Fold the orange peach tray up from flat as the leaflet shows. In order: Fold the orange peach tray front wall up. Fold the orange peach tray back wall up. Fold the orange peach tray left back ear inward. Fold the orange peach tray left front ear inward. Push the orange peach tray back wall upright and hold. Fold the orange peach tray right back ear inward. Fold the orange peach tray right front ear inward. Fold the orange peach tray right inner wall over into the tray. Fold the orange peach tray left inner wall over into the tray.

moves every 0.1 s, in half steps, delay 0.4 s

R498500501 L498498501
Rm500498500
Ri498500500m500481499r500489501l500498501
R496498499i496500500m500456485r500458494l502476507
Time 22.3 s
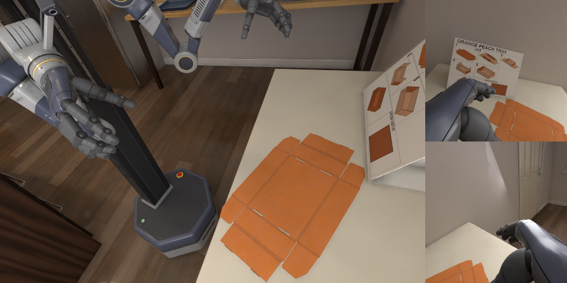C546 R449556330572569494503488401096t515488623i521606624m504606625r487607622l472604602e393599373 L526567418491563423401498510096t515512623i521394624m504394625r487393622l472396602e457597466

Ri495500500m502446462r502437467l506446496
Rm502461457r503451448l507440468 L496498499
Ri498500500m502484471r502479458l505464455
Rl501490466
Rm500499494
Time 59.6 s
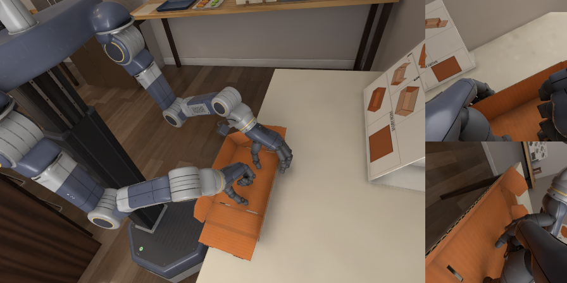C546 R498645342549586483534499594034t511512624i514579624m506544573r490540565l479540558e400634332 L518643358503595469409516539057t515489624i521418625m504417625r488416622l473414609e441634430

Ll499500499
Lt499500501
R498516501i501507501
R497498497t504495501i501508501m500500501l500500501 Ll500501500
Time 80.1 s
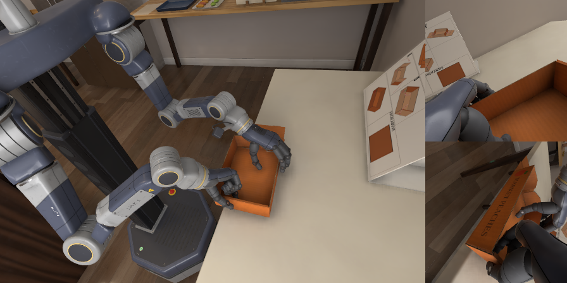C546 R488641332538581456547524585004t516535623i515564625m507544565r490542558l478541552e395629310 L518643358513593465411527538056t515488623i521418625m504417625r488416622l472414610e435636433

Rt501521492i503481493 Lt497505500
Rt501522491i503482493m500500501l500500501 Ll501501500
Rt501523490i503484493r500499501
Rt501524489i503483492 Lt497506501
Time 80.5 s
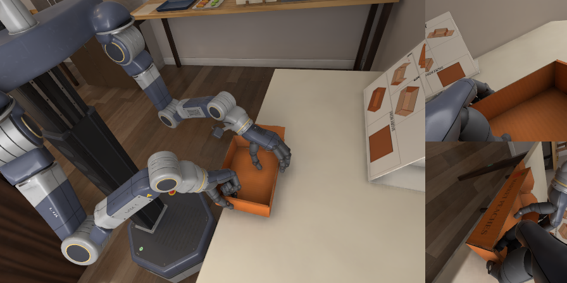C546 R487641331540583460546520587001t516537623i516561624m507544563r490543556l478542551e395630310 L518643358513593465411527538055t515488623i521418625m504417625r488416622l472414609e435636433

Rt502526488i504481491
R501496504t502527487
Ri504479490
R502496506t502528486 Lt497507501
Rt503529485i505477489 Ll499500500
Rt503530484i504477488
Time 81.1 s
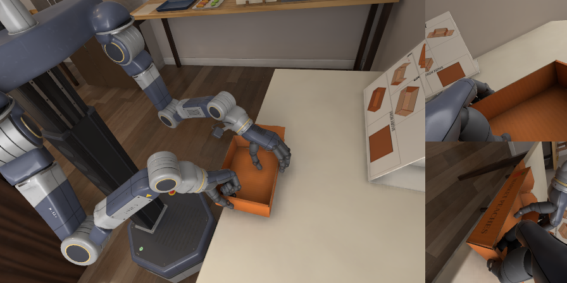C546 R487641331540583460546520587000t516539623i516555623m507544564r490542557l478541552e395630310 L518643358513593465411526538054t515487624i521418625m504417625r488416622l473415609e435636433

Rt503531483i505476487r500501499 Lt497508500
hold
R499494504503496497500t502528486i504478489m500501499l501500499
R499490503513492494500t502524489i504482492 Lt498509500
R498490501518488492500t501521490i503485493r500500499
R497494499520484491500t501519492i503487495m500500499
R500500500516488492500t500517493i502488495 Lt498509500
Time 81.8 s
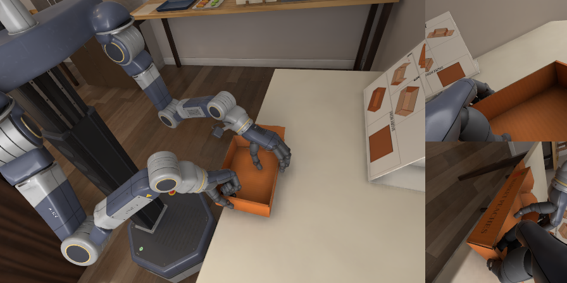C546 R487641331540583460546520587000t517540623i516555623m507544564r490543557l478541552e395629310 L518642358513593465411526538055t515487624i521418625m504417625r488416622l472415609e435636433

R501508502509496497500t500516493i501488495
R499516504t500515494i501489495 Lt498510500
R499522504i502490496
R501526504t500514494 Ll501499500
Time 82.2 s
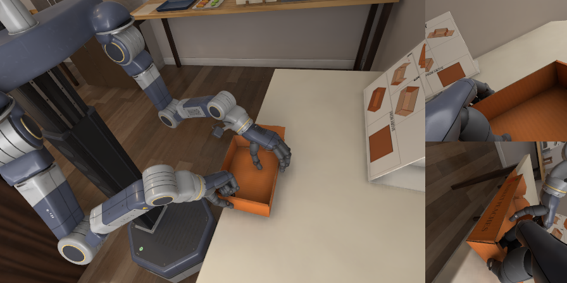C546 R487640331547584474539507592000t517540623i517556624m507545563r490543556l479541551e391631311 L518642358513593465411526538055t515488624i521418625m504417625r488416622l472415609e435636432

R501530504t501514495i502489496
Rt501513495i501489496 Lt498511499
Ri501490496 Lt498512499l500501500
hold
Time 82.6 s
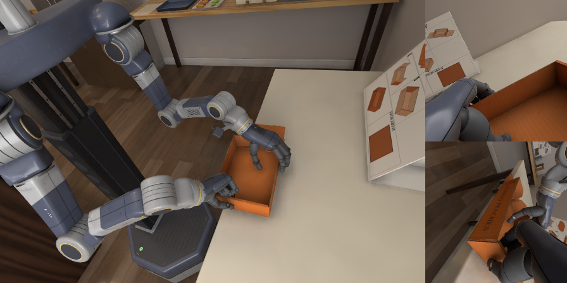C546 R487641331549584478537503593000t516540623i517556624m507546561r490543556l479541551e389632312 L518642358513593465411527538055t515487624i521418625m504417625r488416622l472415609e435636433

Lt497512500
hold
Lt497511500
hold
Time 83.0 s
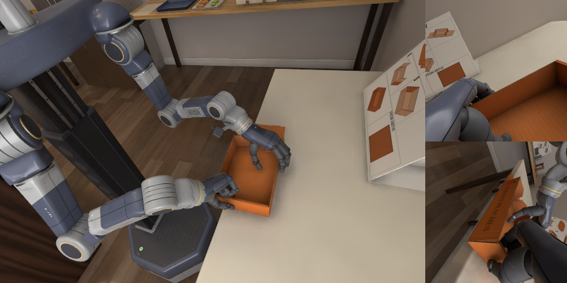C546 R487642331549584478538502593000t516539623i516555623m507546560r490543556l479541551e389632312 L518643358513593465412527538055t515487624i521418625m504417625r488416622l473414609e435636433

R499524503t503524489i504481491m500499503
R499516503t504533483i505473485
R499508503t505533482i506473484
R501502502t504532483
R501500502t502516494i503486494m500500501
Rt500499500i500500501m500501500 Lt498510500
Rt500498500i499501500
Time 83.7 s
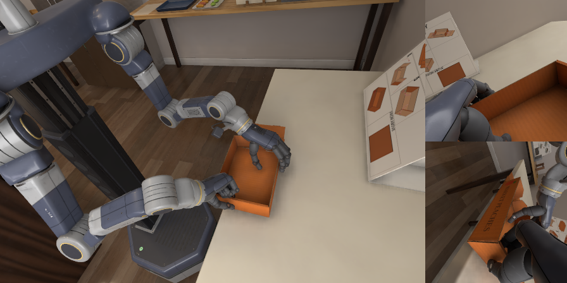C546 R487642331549585478538503593000t515539623i517554623m506546560r490543556l479541551e389632312 L518643358513593465412527538055t515488624i521418625m504417625r488416622l473414609e435636433

Rt499497500i499502500 Lt498509500
Rt499497499i499504499
Rt500491500i499509500m500498503r500499502l500499501
Rt500491501i499509501m500497508r500497504l500499503
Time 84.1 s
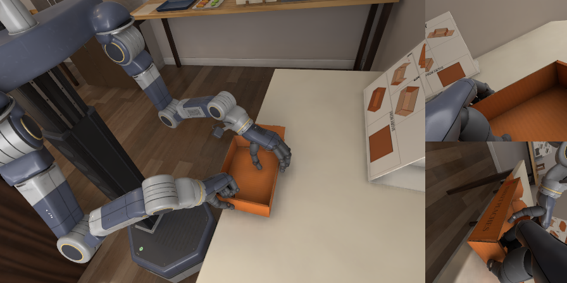C546 R487641331548585478537503593000t516538623i518555624m506546561r490543556l479541551e389632312 L518643358513593465411527538056t515488624i521418625m504417625r488416622l473414609e435636432

Rm500498511r500498506l501497504
Ri499504501r500499504l500499505
Rm500500508
Rt500499500m499500508r500500502l500500502 L500508500t497509500
